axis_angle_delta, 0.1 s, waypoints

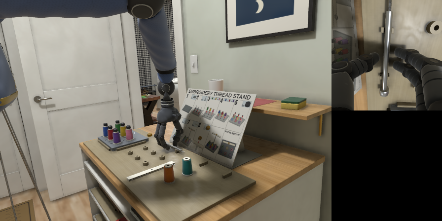R 770 -171 41, -1 0 -100, -99 -14 1, 28, tips 0 -26 177, 15 24 178, -15 24 178. Camera 344 -1099 422, 40 89 -21, 90 -42 -8

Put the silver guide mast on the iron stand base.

position: 0.0 0.0 -0.8; rotation: -0.52 -0.04 0.85 0.4; gripper: 2.8; thumb: 0.0 0.0 0.1; index: 0.0 -0.1 -0.1; middle: 0.0 0.1 0.1
